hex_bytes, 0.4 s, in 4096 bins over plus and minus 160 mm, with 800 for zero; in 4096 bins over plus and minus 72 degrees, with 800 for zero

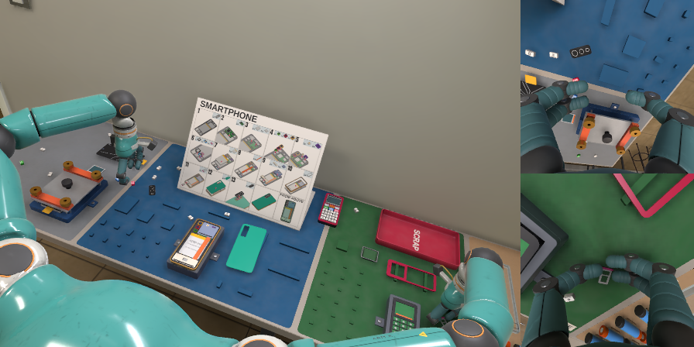R 548 882 514, 0 100 2, 87 -1 49, 7, tips 0 -14 129, 12 7 130, -12 13 130. L -310 773 856, -2 100 -4, -8 -4 -100, 47, tips 0 33 130, 12 -32 131, -12 -32 131. Base. Camera 881, 6 65 76, 100 -9 0

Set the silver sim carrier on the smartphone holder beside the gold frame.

8047FC7CA800800800FFF80080C7F98007F18008007EB7FA8008008008008008009F4800800800800800800800800800800800800
